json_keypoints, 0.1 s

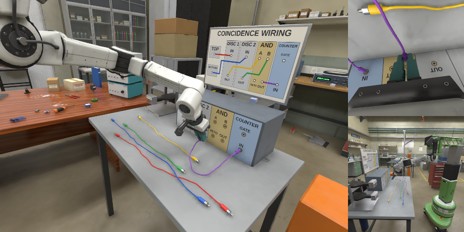R 845 -285 73, 52 -11 -85, 22 97 1, 11. Base. Camera 187 -531 457, 79 48 -39, 54 -84 5
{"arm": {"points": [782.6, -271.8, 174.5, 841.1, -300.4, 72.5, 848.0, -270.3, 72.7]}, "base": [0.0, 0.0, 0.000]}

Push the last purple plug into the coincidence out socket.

{"arm": {"points": [788.6, -284.7, 171.3, 845.5, -313.9, 69.2, 851.7, -294.5, 69.2]}, "base": [0.1, 0.0, 0.000]}
